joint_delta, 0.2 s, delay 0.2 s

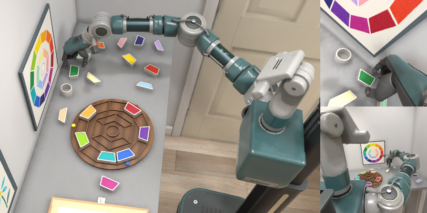R joints 99 38 -106 53 102 -50 0, 754 -263 51, -1 1 -100, 97 24 0, 28, tips 15 17 124, 15 76 126, 6 43 74, -10 40 67, -21 39 59. Torso joints 573. Base. Camera 359 693 1181, 2 -60 -80, -98 -19 11

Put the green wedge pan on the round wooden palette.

R471486509473500516485501t500499500i500500500m500500500r499500500l500500500 B500500500
